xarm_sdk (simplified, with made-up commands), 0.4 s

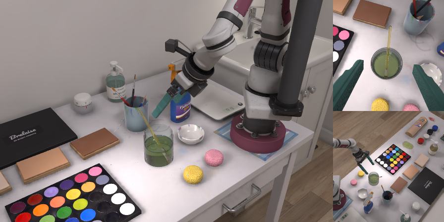R 273 161 958, 48 -27 -84, -50 -87 0, 80. Camera 185 871 1391, 11 -84 -53, -99 -13 0
arm.set_servo_cartesian([272.8, 160.9, 957.6, -179.9, -33.3, -30.0])
arm.set_gripper_position(850)

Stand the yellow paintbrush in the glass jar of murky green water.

finish()
